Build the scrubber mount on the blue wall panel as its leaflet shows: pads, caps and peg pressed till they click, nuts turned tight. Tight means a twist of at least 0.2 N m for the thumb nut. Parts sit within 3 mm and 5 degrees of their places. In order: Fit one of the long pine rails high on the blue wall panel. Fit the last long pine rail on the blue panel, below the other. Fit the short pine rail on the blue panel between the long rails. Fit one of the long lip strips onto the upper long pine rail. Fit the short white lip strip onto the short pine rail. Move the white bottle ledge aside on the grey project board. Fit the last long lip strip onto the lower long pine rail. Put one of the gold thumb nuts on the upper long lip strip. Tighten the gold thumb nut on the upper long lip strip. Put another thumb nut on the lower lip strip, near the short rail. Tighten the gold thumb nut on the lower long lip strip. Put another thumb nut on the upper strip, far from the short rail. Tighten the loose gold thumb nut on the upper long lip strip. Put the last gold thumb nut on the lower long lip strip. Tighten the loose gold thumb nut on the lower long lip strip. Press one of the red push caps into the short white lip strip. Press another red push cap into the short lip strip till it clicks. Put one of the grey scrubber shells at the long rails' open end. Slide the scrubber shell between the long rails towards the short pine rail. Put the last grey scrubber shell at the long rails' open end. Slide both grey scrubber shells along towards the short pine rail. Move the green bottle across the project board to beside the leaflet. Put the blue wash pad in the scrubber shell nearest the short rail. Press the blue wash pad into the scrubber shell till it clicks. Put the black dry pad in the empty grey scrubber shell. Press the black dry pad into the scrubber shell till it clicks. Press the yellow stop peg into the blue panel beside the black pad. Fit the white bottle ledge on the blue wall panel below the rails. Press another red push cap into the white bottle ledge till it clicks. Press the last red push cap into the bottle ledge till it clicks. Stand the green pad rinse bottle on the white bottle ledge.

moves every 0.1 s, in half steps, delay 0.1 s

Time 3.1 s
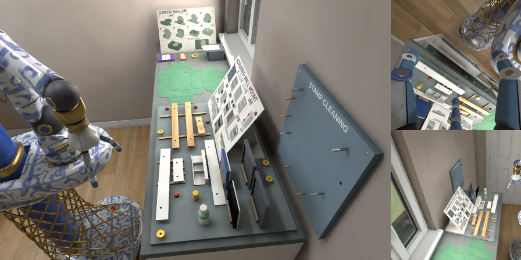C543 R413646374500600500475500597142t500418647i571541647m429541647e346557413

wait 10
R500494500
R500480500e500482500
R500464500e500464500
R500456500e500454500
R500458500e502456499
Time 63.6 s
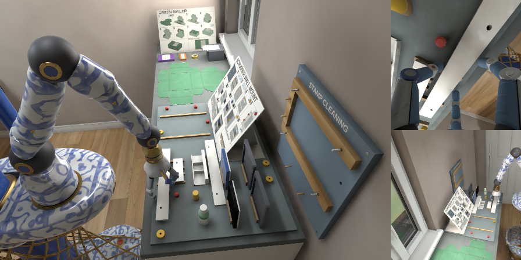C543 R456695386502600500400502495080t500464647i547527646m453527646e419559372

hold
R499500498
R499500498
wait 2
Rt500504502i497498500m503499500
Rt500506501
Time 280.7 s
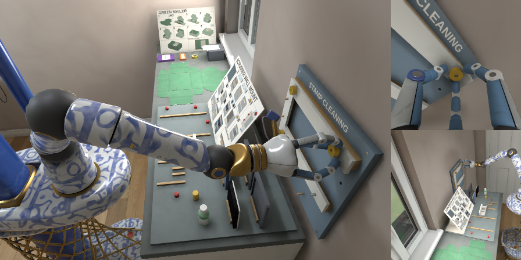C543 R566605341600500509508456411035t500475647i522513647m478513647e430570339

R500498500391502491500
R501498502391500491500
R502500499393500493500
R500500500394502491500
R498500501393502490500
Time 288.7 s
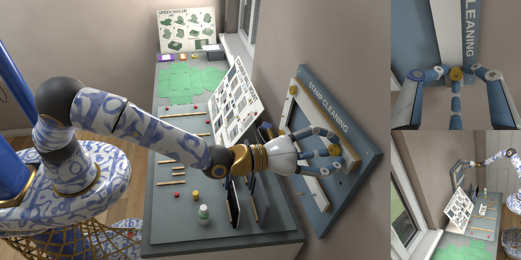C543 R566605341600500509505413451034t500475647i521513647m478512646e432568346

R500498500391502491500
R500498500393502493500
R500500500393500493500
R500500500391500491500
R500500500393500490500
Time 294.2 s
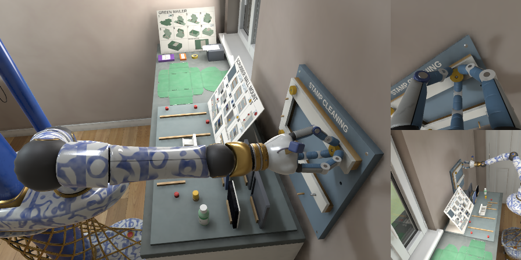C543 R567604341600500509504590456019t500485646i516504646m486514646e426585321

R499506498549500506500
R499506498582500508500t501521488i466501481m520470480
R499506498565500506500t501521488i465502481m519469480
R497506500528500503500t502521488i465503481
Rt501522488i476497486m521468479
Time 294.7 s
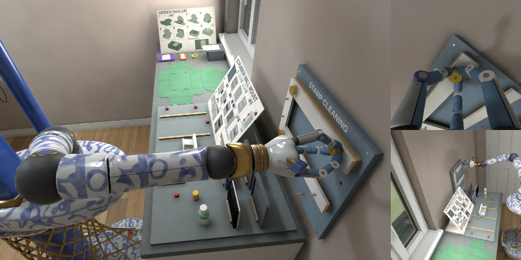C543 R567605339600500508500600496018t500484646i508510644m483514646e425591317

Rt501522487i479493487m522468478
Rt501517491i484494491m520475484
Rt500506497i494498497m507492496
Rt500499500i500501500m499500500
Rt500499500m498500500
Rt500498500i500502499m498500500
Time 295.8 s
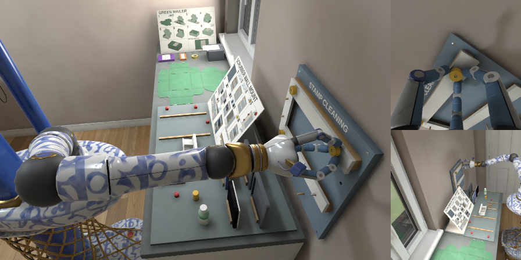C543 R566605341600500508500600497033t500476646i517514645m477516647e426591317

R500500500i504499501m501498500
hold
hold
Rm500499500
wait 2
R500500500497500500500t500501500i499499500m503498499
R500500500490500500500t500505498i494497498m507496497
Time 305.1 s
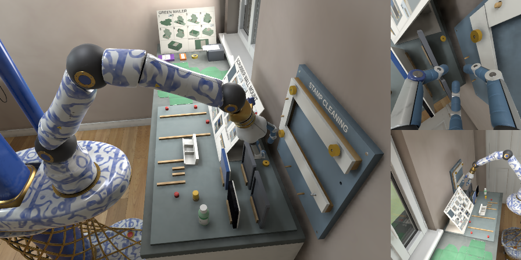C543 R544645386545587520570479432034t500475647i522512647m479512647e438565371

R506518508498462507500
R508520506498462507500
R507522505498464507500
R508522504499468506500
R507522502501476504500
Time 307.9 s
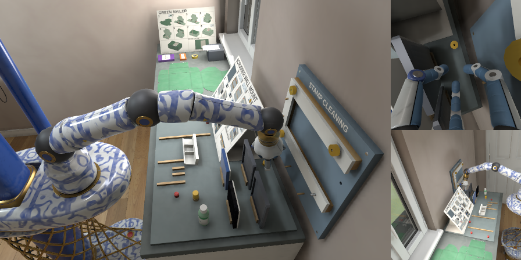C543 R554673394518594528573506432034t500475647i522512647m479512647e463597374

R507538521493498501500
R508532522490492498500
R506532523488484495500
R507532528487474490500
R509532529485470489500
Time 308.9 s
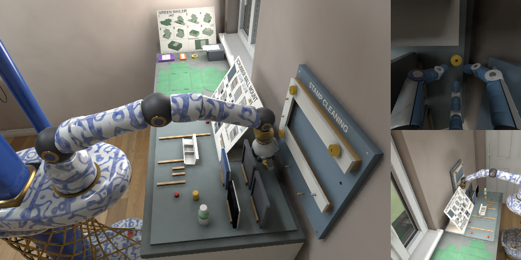C543 R557689406522597513591485461034t500475647i522512647m479512647e466606385

R507510518488476492500
R506508513492484494500
R502504506495492497500
hold
hold
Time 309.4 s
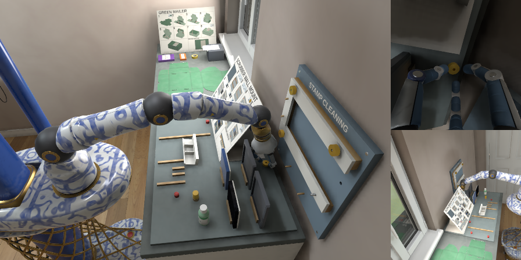C543 R559692411526596509595476481034t500475647i522512647m479512647e466607389

R500504500501496504500
R500510503499492508500
R501514502498494510500
R501512502498496507500
R501514502
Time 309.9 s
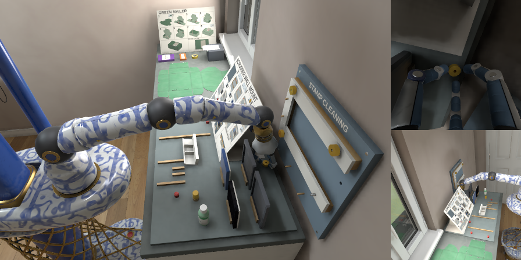C543 R559694411521597509597481485034t500475647i522512647m479512647e468614390

R501514502
R498510501500498500500
hold
R500502500500500500500t500499500
Rt500498500
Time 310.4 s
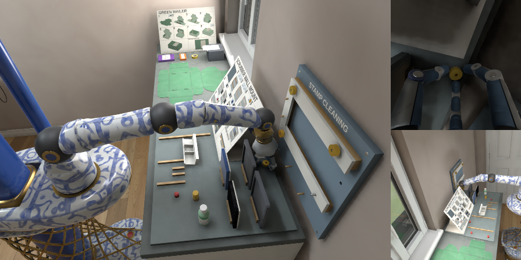C543 R559696411519598509598482487033t500476646i522512647m479512647e469618390

hold
Rt500502500i497499500m502499500
Rt500501500i497498499m503498499
Rt500505499i493496497m507496497
Rt500506498i492495497m508495497
Rt500506498i493496497m507496497
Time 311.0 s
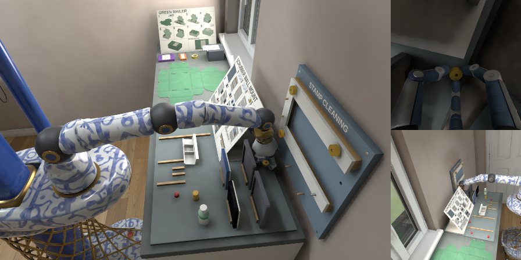C543 R559697411519598509597482486023t500480645i517509645m483510645e469618390

hold
R500498500500502500500t500504499
R498500494500508503500
R494500489498514504500
R490502485497522505500i496498499m503498499
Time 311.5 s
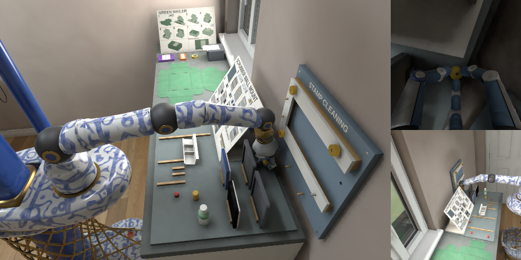C543 R559696411518598508597483483019t500482645i515509644m486508644e469618391

R490504482498524507500
R490504482498522507500i496498499m502499500
R492506484497520505500t500501500i497498499m500500501
R494506489t500500501i497499500m499501501
Rt500499501i498499500
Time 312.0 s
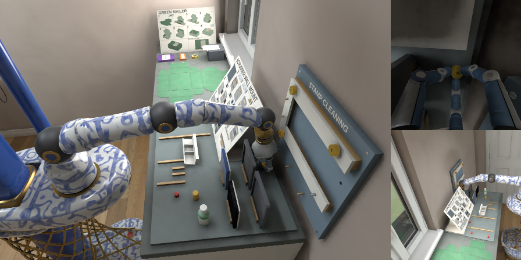C543 R557696407516599503593487465019t500483645i517509645m487508645e469617391

Ri499500501m498501501
Rt500498500
Rm498501501
R499502498t500497501i499500500m497501501
R500498500t500496501i501501500m495503501
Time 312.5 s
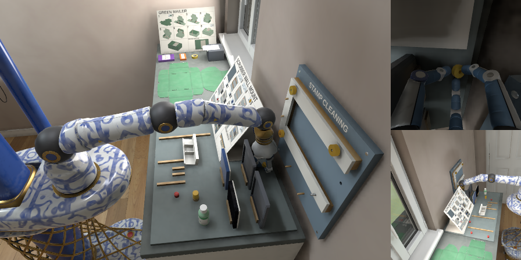C543 R557696407515599503593487465023t500481646i519510647m485509646e469617391

R501496502t500494501i503502500m494503501
R503494503i503503500
hold
Ri501501500
hold
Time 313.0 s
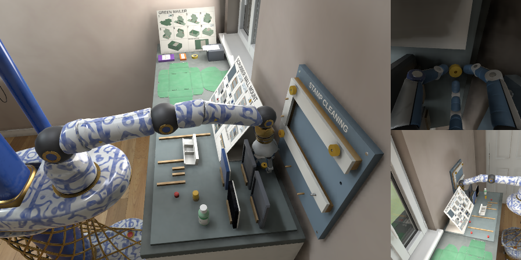C543 R557695407515599502593487465035t500474647i522513647m478512647e469619392

hold
R500500503500494500500
R498500504500490500500
R498502504502488499500
R498502504500490497500
R498504501
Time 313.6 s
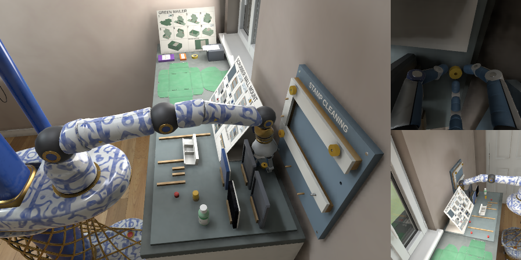C543 R557696408515599504595486472035t500474647i522513647m478512647e468617391

R500506500500498500500
hold
R500502500
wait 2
Rt500505500i496497500m505497500
hold
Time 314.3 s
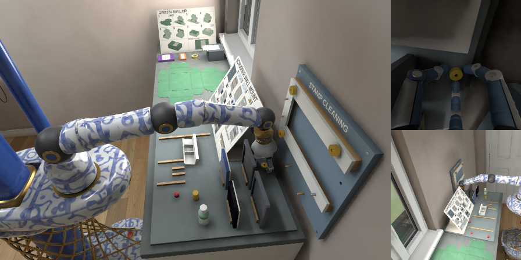C543 R557696408515599504595486473034t500475647i522513647m478512647e469618391

Rt500505500i496497500m505497500
Rt500505500i495497500m501500500
Rt500505500i495498500
Rt500505500i499500500
Rt500505497i492495495m510494495
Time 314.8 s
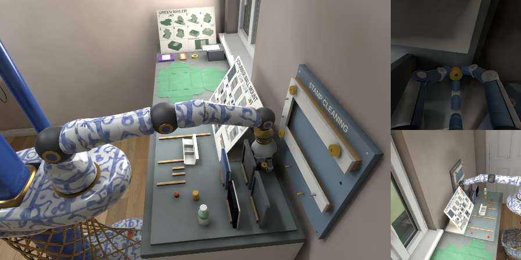C543 R557696408515599504595486473024t500481647i517510647m482511647e469618391

Rt500511494i484490490m519489490
Rt500516491i478486486m524486486
Ri479488487m522488487
Rt500512494i485492492m515492492
Ri486492493
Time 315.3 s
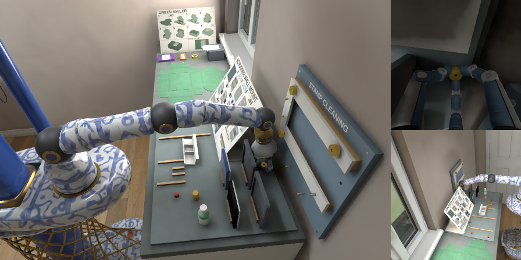C543 R557697408515599504595486473020t500482646i516509646m485509646e469618391

hold
Rm514491492
hold
hold
R500494497503506500500
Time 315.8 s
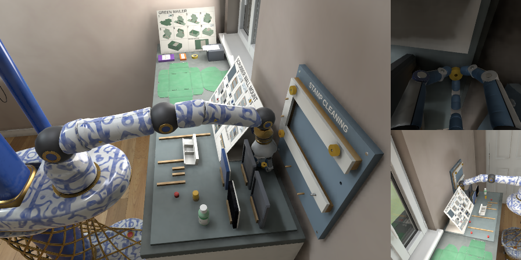C543 R557697408515599504595486473020t500482646i516509646m484509646e469618391

R498488494506514501500
R498480491510522502500
R495476488513528503500
R496472483515530503500
R492468475519530505500
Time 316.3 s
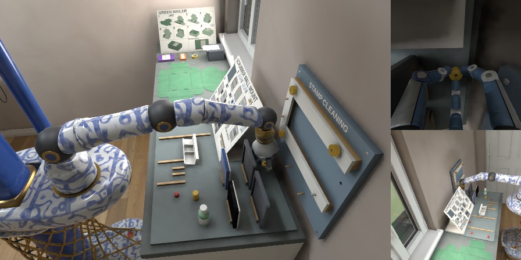C543 R556692407515598509589490456020t500482646i516509646m484509646e468614389

R493464469521528503500
R493462469519526505500
R493458469517524504500
R494456471515522503500e491468458
R494452471514514501500e485466463
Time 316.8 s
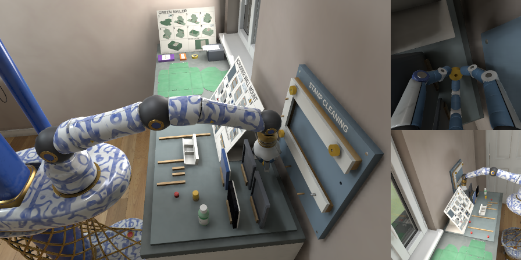C543 R555682399516596521575502434020t500482646i516509646m484509646e466604380

R491448471512504498500m514491493e485462469
R490448475507496496500e481462471
R488448479505490493500
R486450480502480490500
R484454484500474487500
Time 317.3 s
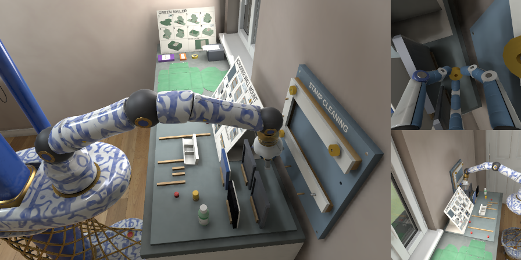C543 R553669393519594529576505435021t500482646i516509646m484509646e461594371

R487462487500476490500t500513494i485491492m515490492
R491474492499484493500t500514493i483489490m518489490
R496486495500492497500t500513494i485490492m516490492
Rt500512494i486491492m514491492
hold
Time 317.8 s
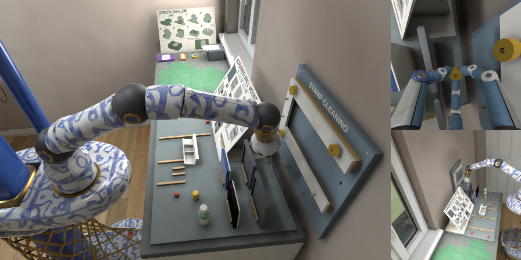C543 R550661391521592532585499448020t500482646i516509646m484509647e457587367

R500500500500500500500
R497498500
R489484499
R481466492499500498500
R475454469492500491500
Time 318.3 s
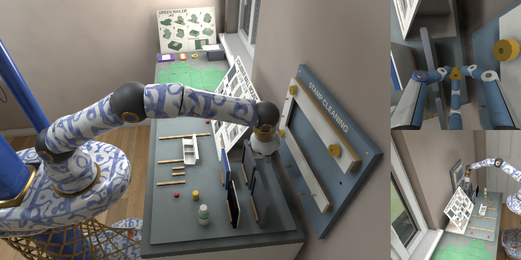C543 R548658390522592532585498448020t500482646i516509646m484509646e455583367

R473452445485498481500
R478462433480498475500
R487474431477500472500
R493486435476502471500t500514493i484490492m516490491
R497490440475502469500t500516492i483489490m518489489
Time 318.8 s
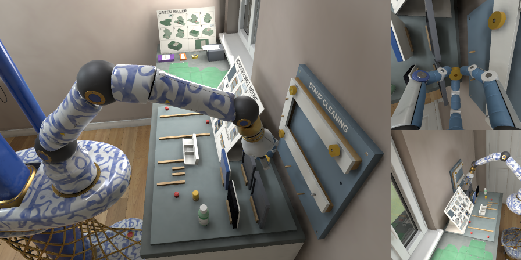C543 R545650373542589516582470451020t500482646i516509646m484509646e440568364

R500492446475502469500t500517491i481488488m520488487
R502496449474502472500
R503498451476504471500m520488488
R506498454476504468500
R506498456478502467500
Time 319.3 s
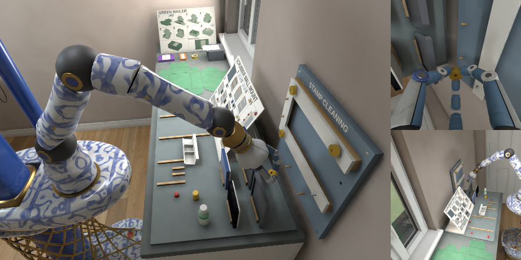C543 R546649359566575496568439459020t500482646i516509646m485509646e433562368

R507500458479500465500
R508500460482498466500
R509502461484496464500
R512502464487492462500
R513504469488488463500
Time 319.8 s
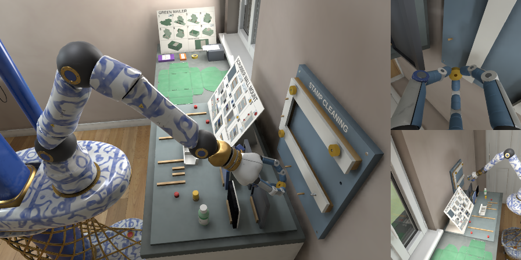C543 R549648348586549488545415473020t500482646i516509646m485509646e435563368

R511504473489486465500
R512504477489486465500
R515502480489484465500t500518491i481488489m519487489e537540472
R516502482489484465500e540546470
R514504486489484465500
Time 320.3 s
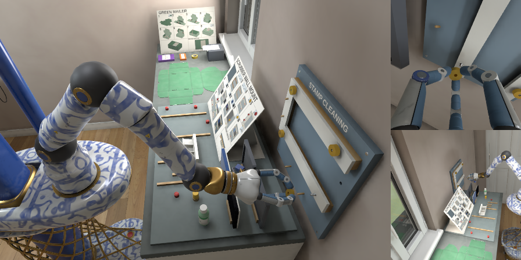C543 R553648342598519497519403487020t500482646i515509646m484509646e443571360

R515504487488484463500
R520504489486484465500
R523504494487486469500
R527502496491492479500
R528500500494496487500i482487489m520487488
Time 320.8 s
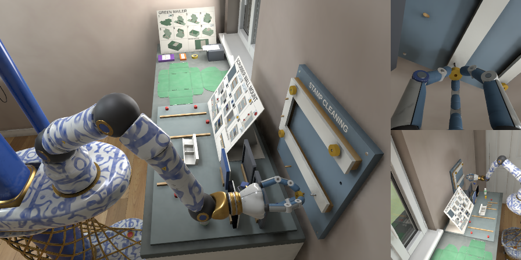C543 R559648340599493508493400498020t500482646i515509646m484508646e452586352

R518500503
hold
R500498500
hold
hold
R506498501501502502500
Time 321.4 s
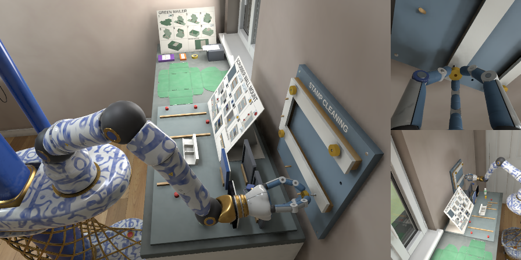C543 R561648341599490509490401499020t500482646i515509646m484508646e454588352

R513498500500504503500
R516498500
R511498501
R508498501
hold
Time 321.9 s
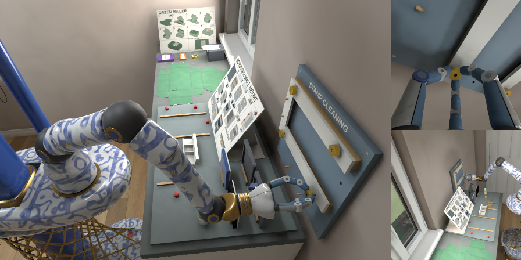C543 R564648341599491508491400499020t500482646i516508646m484508646e454589353

hold
hold
R504498499
R510498500
R510498500
hold
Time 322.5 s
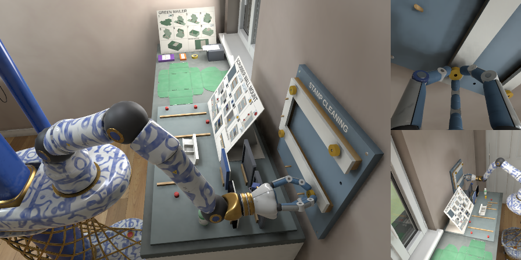C543 R565648341599491508492400499020t500482646i516508646m484508646e455589353

R504498499
R504498499500500500500t500518490i482488489
R504498499507500502500t500521488i479486487m522486485
R504498499543498514500t500524486i476484484m525484482
R503498500580496525500
R503498500600496521500i475484483m525483482
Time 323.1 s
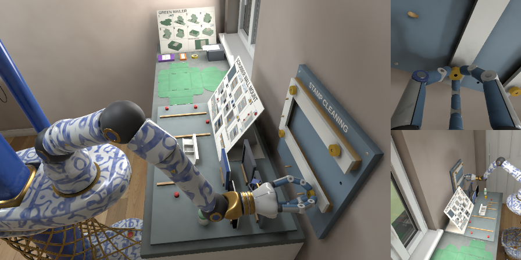C543 R565648341600498508501405470019t500482646i516507646m485509646e452587350

R503500500605498514500
R503500500607498510500
R503500500607500510500
R503500500607500510500
R503498503606498509500
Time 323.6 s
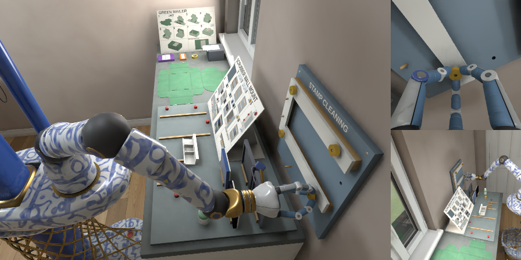C543 R565648341600501508507471405019t500482646i516507645m485509646e447588339

R503498500606498509500i475486484m524482482
R503498500606498509500
R503498500606500509500
R503498500607500507500
R503498500607498507500
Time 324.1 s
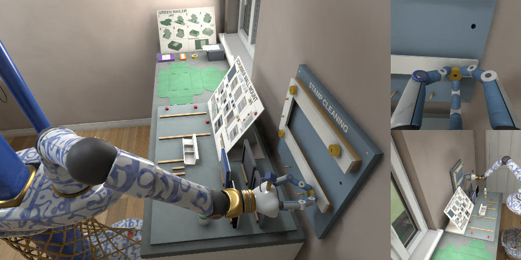C543 R565648341600501508506562422019t500482646i515508645m485508646e441595326

R503498500606498509500
R503498500606500509500e480548457
R503498500607500507500
R503500500607500507500i477484485m524481482e466598440
R503500500600498508500e462628438
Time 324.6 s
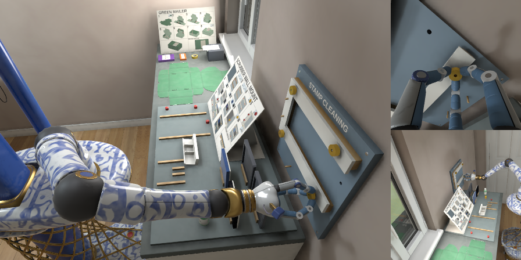C543 R565648341600501507499600507019t500482646i515508645m485508646e434610313

R502498499563498505500e474596462
hold
hold
hold
R502498499499500498500t500513494i488491494m513490493
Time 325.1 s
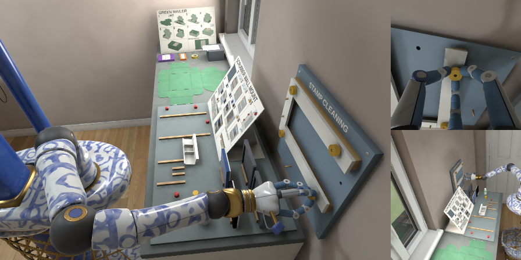C543 R565648341600501508496594534019t500482646i515508645m484508646e430622308

R502498499489500496500t500501500i499500500m501500500
R503498500455500496500t500499500i501500500m499500500
R503498500418500492500t500498500i502500500m500500499
R503498500399500490500t500498499m500501499
R501500502393500490500t500497499i502500499m499501499e526424541
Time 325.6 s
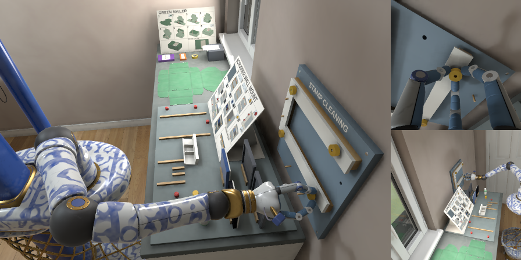C543 R566648341600500509501600494024t500480646i517510646m482509646e432617310

R500500500391500491500t500497500i503501500m498502500
R500498500391502491500t500498500i502501500
R500498500391502491500
R500500500393502493500i502501500m498501500
R502500499393502493500t500499501m498502501
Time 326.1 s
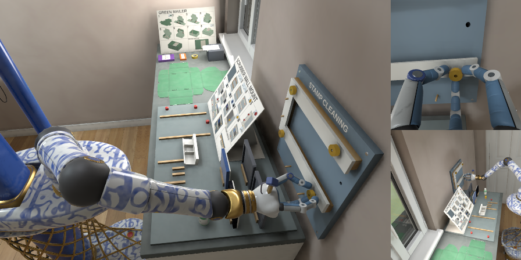C543 R566648341600500509508549413029t500477646i519511646m480511646e439599322

R500500500391500491500i502502501
R501498502391500491500
R501498502391502491500
R500498500394502491500
R500500500394502491500
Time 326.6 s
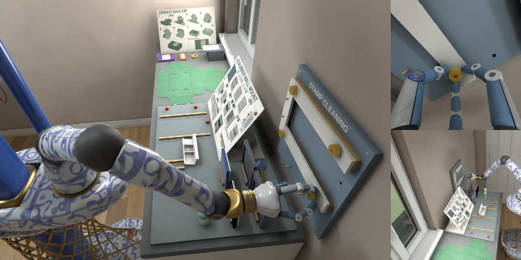C543 R566648341600500509508452412033t500476647i521513647m478512647e445590335

R500500500391500491500
R500500500397500492500
R500498500437502495500
R500500500477502498500
hold
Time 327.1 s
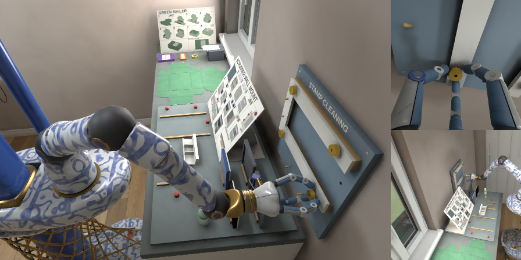C543 R566648341600500508503404472033t500476647i521513647m478512647e450587346

R500500500
Rt500503500i498498500m503498500
R498500501504500502500t500505500i496497500m505497500
R498500501507500502500t500505500i496497500m505497500
R498500501508500501500t500505500i495497500m505497500
R500500500513500500500t500505500i495497500
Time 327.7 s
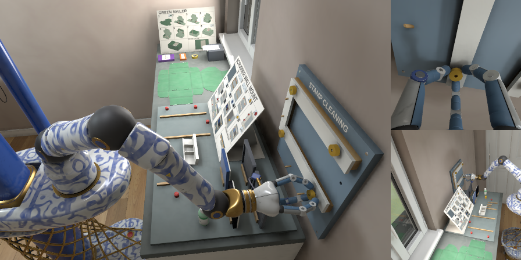C543 R566648341600501508503405469025t500480647i518510647m482510647e449586346

R500500500542500504500t500501500i499500500m502499499
R500500500576500507500t500509496i488494494m513492493
R500500500597500508500t500518490i478488486m523486485
R500500500606500509500t500524486i471484479m529482479
R498500501607500507500
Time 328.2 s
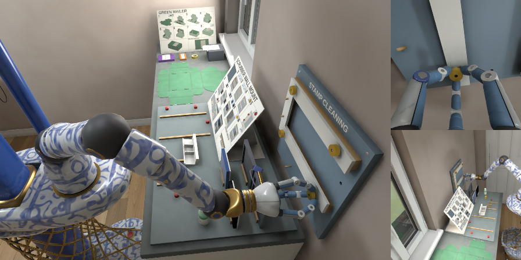C543 R566648341600501508506431428020t500482647i516509647m485510647e447588340

R497498500609500509500
R497498500609498509500t500521488
R497498500609498509500m528486481
R499498498609500509500
R499500498609500509500
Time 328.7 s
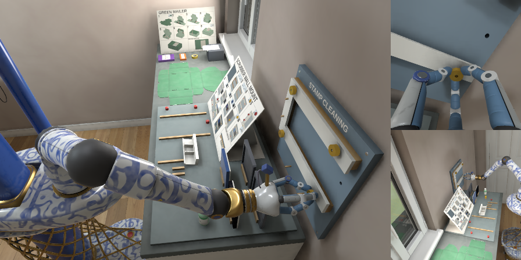C543 R566648341600501508508523403019t500483646i516509646m485507646e441595327

R499500498610500508500
R499500498609500509500
R497500497609500509500
R497500497607500507500e477568459
R499502498607500507500
